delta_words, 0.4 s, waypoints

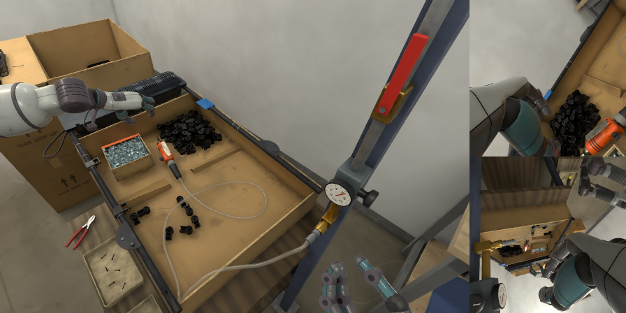R 198 442 158, -22 -20 95, -69 72 -2, 18, tips 21 39 153, 29 77 155, 6 77 154. L -356 606 787, 5 89 45, -88 25 -40, 50, tips 22 -23 153, 30 -93 155, 6 -93 155. Camera 853, 0 72 69, 100 0 0

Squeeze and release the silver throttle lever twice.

done
